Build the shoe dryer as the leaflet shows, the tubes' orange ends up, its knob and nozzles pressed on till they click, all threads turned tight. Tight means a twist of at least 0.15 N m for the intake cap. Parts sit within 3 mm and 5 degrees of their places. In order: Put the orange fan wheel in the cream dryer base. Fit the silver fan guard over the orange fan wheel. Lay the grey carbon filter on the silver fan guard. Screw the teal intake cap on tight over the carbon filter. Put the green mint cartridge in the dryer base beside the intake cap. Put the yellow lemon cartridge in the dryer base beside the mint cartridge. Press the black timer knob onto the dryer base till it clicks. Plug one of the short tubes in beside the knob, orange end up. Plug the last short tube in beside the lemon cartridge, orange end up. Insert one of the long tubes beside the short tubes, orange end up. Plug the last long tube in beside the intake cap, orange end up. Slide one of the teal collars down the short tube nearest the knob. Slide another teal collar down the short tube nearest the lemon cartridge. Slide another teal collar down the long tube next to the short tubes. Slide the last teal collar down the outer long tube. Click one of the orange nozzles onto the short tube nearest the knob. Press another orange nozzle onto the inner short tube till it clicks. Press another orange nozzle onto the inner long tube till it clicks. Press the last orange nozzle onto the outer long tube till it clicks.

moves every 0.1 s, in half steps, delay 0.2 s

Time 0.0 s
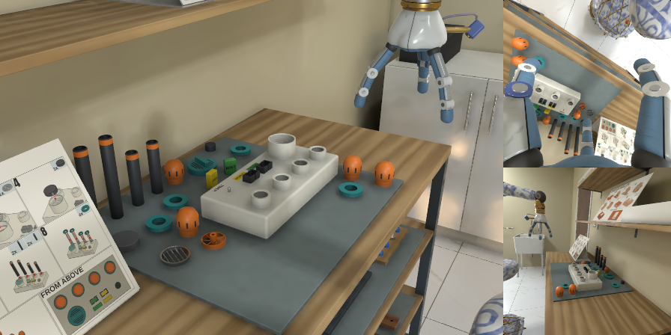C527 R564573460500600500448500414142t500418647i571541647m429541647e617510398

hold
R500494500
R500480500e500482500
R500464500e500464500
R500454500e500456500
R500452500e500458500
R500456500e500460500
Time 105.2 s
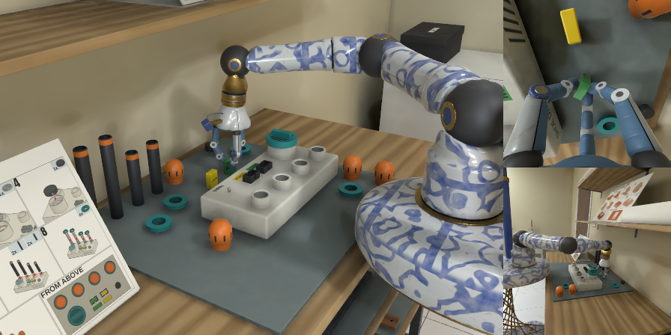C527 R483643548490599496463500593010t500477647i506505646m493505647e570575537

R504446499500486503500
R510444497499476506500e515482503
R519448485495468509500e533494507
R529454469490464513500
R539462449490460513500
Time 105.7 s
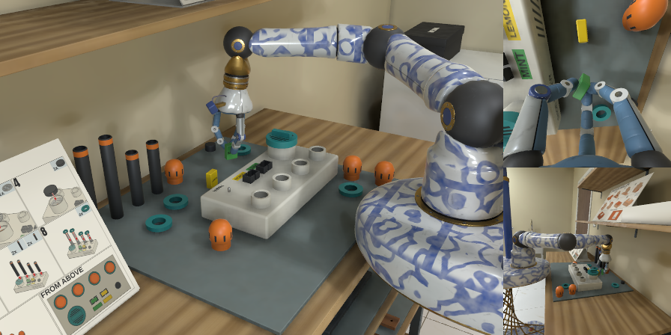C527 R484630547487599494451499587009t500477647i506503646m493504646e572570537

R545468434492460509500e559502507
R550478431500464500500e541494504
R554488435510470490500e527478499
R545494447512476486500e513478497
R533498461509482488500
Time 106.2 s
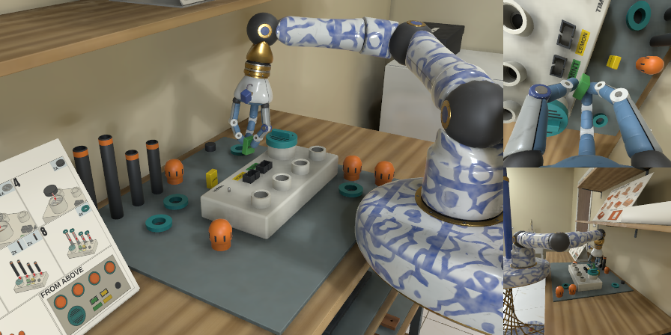C527 R497622532485598486424498565009t500477647i506503646m493504646e587569539

R518502478504488492500
R510502490502492496500
hold
R502500499499498498500
hold
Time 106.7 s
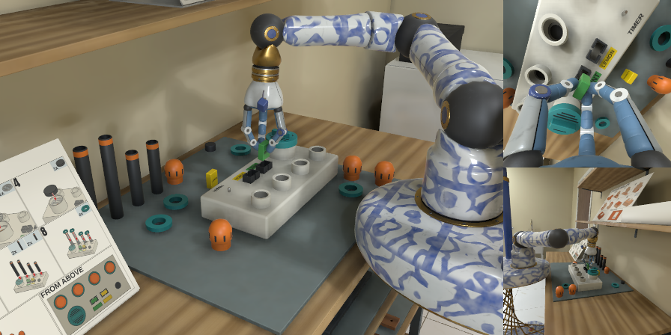C527 R503622525493599491416499554009t500477647i506503646m493504646e589565539

hold
hold
R500500500500500503500
R502502499499500508500
R503504498498500514500
R503504498499500516500
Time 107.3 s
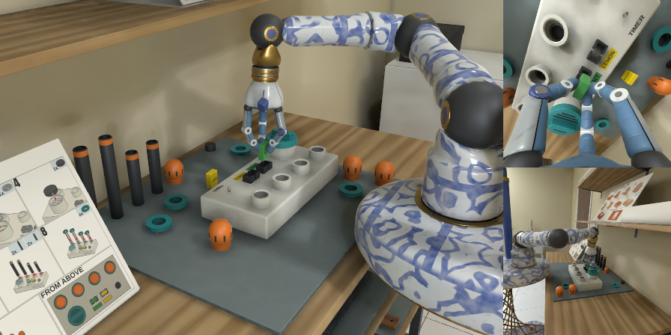C527 R503622525493599490415500553009t500477647i506503646m493504646e589565539

R503504498498500514500
R503504498499500511500
R503506498499500508500
R503508500
R504508502
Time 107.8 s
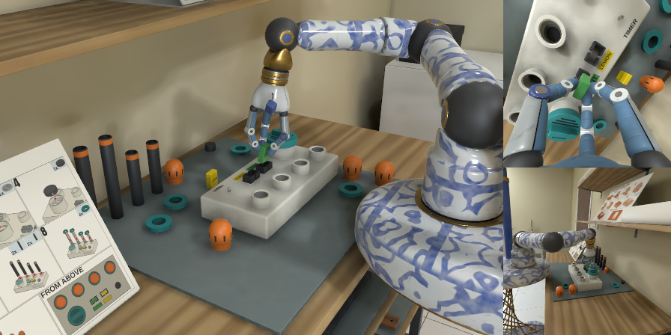C527 R504623524481598489416490553009t500477647i506503646m493504646e597569539

R506506501
R504502502499500496500
R500502503500500490500e478500502
R496504501500500487500
R494504499499500486500
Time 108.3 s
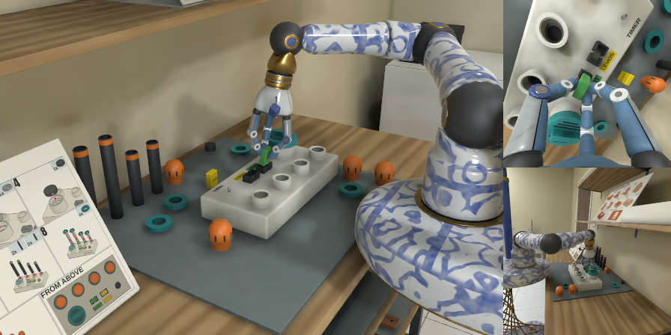C527 R505625524480597488416490554009t500477647i506503646m493504646e599570539

R494504499499500486500
R494504499499500486500
R494504499499500486500t500503499m502499499
R494506499499500486500t500505498m503499499
R494506499500500490500t500507497m504498498
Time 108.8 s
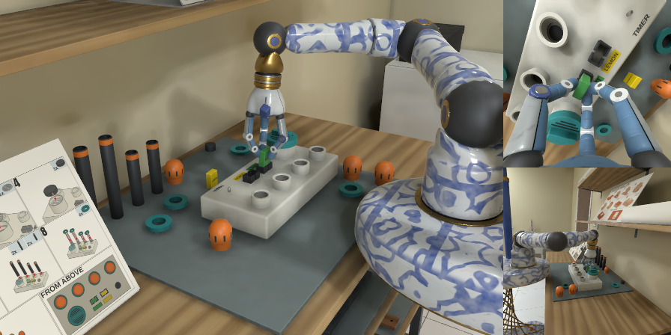C527 R504626525493599488416501554009t500477647i506503646m493504646e590568539

Rt500510496i495494497m503499499
Rt500512495m502499499
Rt500513495
hold
R499502498500500497500t500502499m504496497
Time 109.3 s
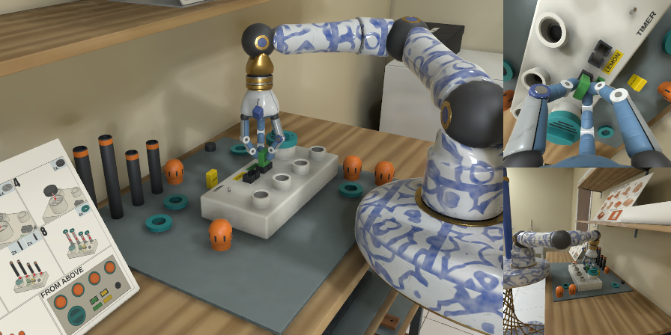C527 R503627525501599487416507553009t500478647i506504647m493505647e584567539

R497506500m505493495
R497510500m507491494
R500510500502500503500t500505499i496495497m505496497
R502510499505500506500t500509498i497497498m504499499
R502510499505500506500t500513496i497498498
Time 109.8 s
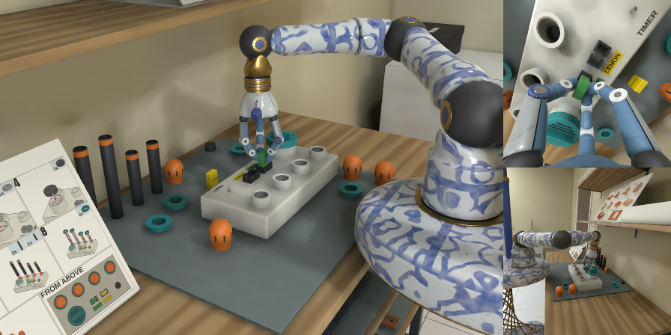C527 R502628524502599488416508553009t500476647i506502646m493503645e583567539

R502506499504500505500
Rt500502499m502498499
Rt500502498m504496497
Rt500503498i497496498m505494496
Rt500506497m504496498
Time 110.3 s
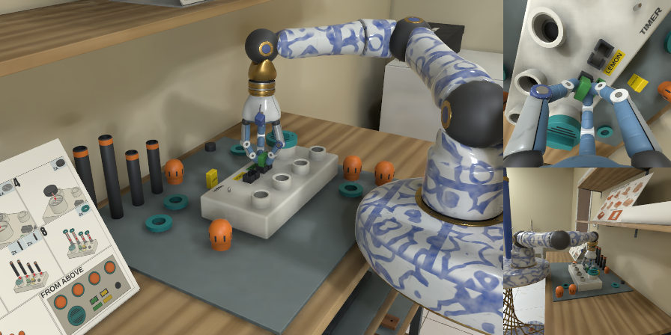C527 R503629524498600491416503554009t500478647i506505647m493505647e586567539

Rt500508497i498498499
R499502498t500510497m504496498
Rt500494498i508505500m491504500
Rt500486498i509504500
Rt500487497i509504499m491504499
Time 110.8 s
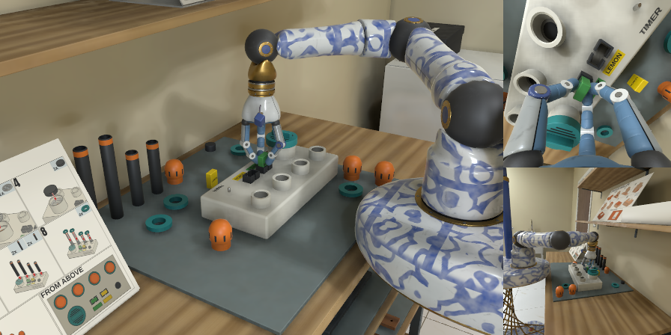C527 R503629524498600491416503554009t500478647i506505647m493505646e586567539

Rt500491500i509504499m492504499
Rt500501502i510506500m492505499
Rt500504502i511506501m490507500
Rt500505502m490506502
Rm493504502
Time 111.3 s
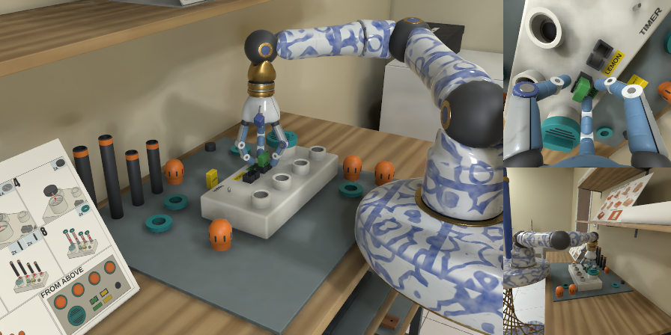C527 R503630524498600491416503554036t500465646i520512646m482510644e586567539

hold
Rt500501500m499500501
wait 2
R500498500t500503499i498499499m502499499
R501496502t500501500i499500500m502500500
R501494502t500501500m501500500
R500492500
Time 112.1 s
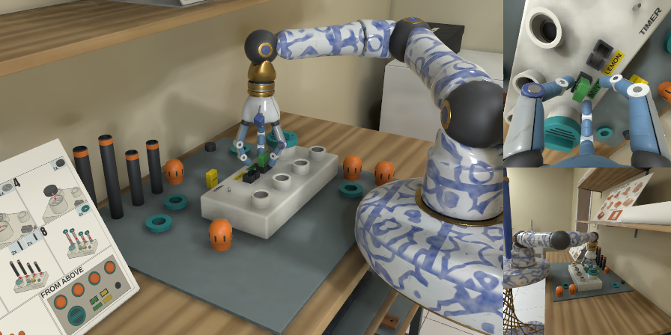C527 R503630524497600491416503554044t500470647i526515646m474515647e586567539

R500480500e500500500
R499470498
R494470495503498500500
R485478491508496497500
R463492485512494493500
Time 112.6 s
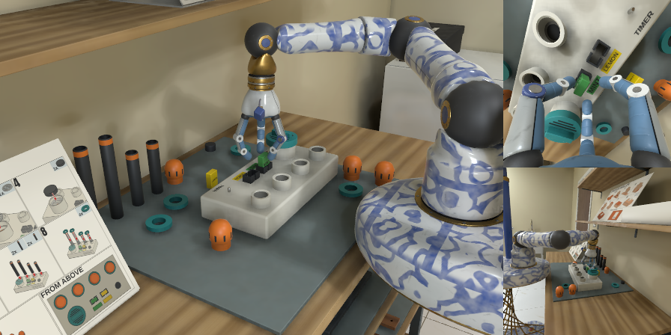C527 R503625524497600491416503554042t500471647i525515646m475515646e586566539

R440510481517492492500
R419522490518492491500e399496475
R406528502518492491500e387510466
R412528520519494492500e401514463
R426526535519496495500
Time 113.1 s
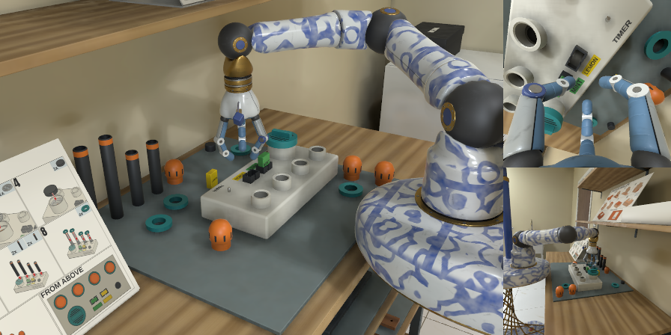C527 R490625521504600503413502549042t500471647i525515646m475515646e568561535

R449530535515496496500
R467534526513496497500
R484528515
R495518506506498501500
R501510504
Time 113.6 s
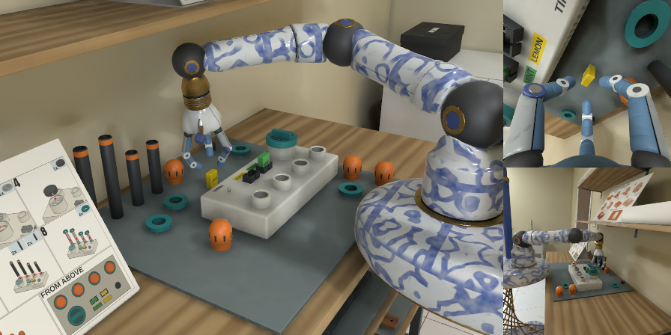C527 R472633529510598518411501545042t500471647i525515646m475515646e547565526

R501504502500500500500
R500500500
hold
hold
hold
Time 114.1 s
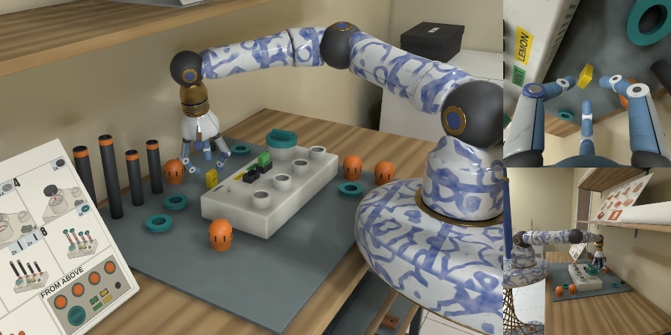C527 R472636530510598519410500544042t500471647i525515646m475515646e546566526

R501516504500502500500
R501530504e500520503
R500530503e500522503
R501522502
R500514500
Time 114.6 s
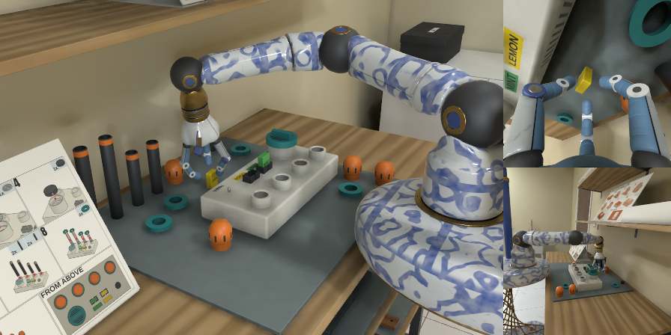C527 R471640530510598519411500545042t500471647i525515646m475515646e546568526

R500506500
hold
hold
Rt500508500i496497501m504498501
hold
Rm504498501
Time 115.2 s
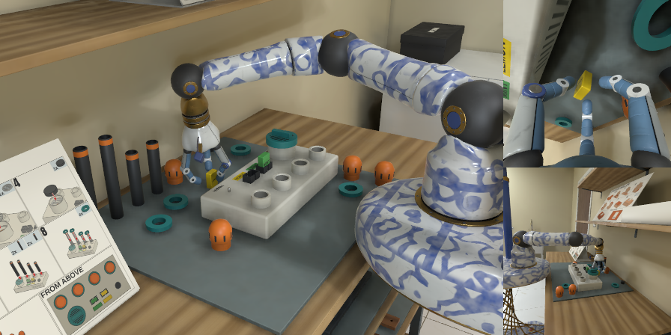C527 R472643531510598519411500545042t500471647i525515646m475515646e546570526

Ri496498501m504497501
Ri496498501m504497501
Ri496498501m504497501
Ri496497500m505497500
Ri495497499m506497499
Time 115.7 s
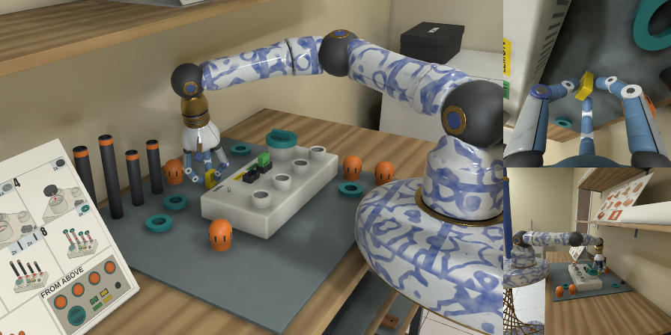C527 R471643531510598519411500545028t500479647i520512648m480511648e546570526

Ri494497499m506497499
Ri494497499m506496499
Ri494497499m506496499
Ri494496499m506496498
Rt500502499i494495498m506495497
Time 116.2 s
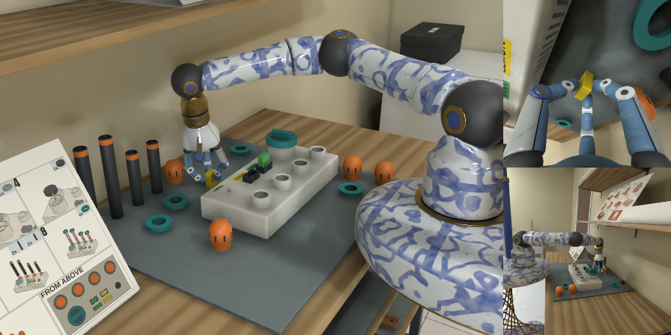C527 R471643531510598519411500545018t500479647i513508648m487508648e546570526

Rt500503499
R500496500t500505498i499497499m501497499
R503478500501502502500t500506498i501497500m499498500
R506456501500502503500t500508497i502497500m498498500
R520440500499504506500e531470514
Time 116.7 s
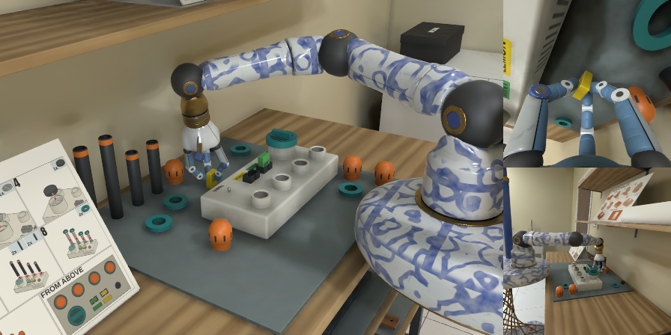C527 R471642531510598519411500545011t500477647i508505647m492505647e546570526

R534436494500506510500e550464522
R545442480504506512500e558460523
R551452465511506511500e556458517
R555464450511504504500e541460506
R557474440506504495500e524464499
